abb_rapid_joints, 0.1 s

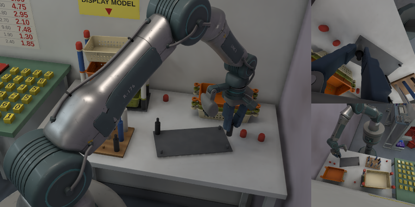R joints 19 53 80 0 47 -69, 648 -206 110, -1 1 -100, -76 65 1, 19. Torso joints 253. Base. Camera -262 -369 849, 73 36 -59, 45 -89 1
MoveAbsJ [18.5,53.3,80.1,0.5,46.9,-68.6], vmax, fine, tool0;
g_MoveTo 19.3;
Set_torso [252.8];
Set_base [0.0,0.0,0.0];

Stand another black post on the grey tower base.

MoveAbsJ [18.5,54.8,79.7,0.2,45.3,-68.4], vmax, fine, tool0;
g_MoveTo 10.4;
